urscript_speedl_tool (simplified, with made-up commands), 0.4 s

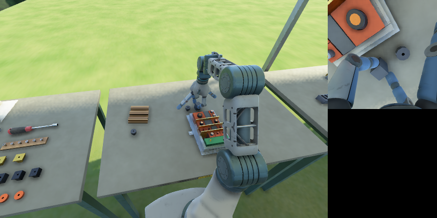R 198 605 636, 0 100 0, -39 0 92, 28, tips 0 -23 158, 124 0 138, 0 23 158, -124 0 138. Base. Camera 651, 0 71 70, 100 0 0

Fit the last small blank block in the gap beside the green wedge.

speedl(in_tool([0.000, 0.000, -0.011, 0.00, 0.00, 0.00]), a=5)
rq_move(239)
set_thumb([0.000, 0.029, -0.012])
set_index([-0.017, 0.000, 0.014])
set_middle([0.000, -0.042, -0.019])
set_ring([0.018, 0.000, 0.015])
set_base([0.000, 0.000, 0.000])
